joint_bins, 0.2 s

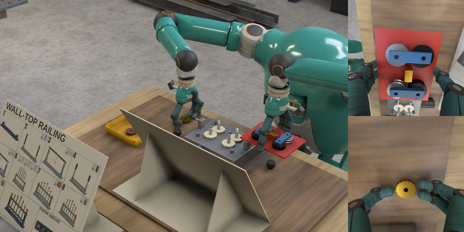R joints 109 79 -71 123 98 -87 -119, 439 -203 12, 0 1 -100, -99 -14 0, 44, tips 0 -31 129, 12 30 130, -12 30 130. L joints 145 77 -93 116 -62 89 76, 434 178 138, 0 2 -100, 99 15 1, 111, tips 0 65 146, 12 -63 147, -12 -63 147. Torso joints 361. Base. Camera 1591 1067 1082, -56 -65 -52, -76 65 1

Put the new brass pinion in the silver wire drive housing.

129 128 128 128 128 128 128 90 128 128 128 128 128 128 128 128 128 128 128 128 128 128 128 128 195 128 128 128 128 128 128 128 128 128 127 128 128 128
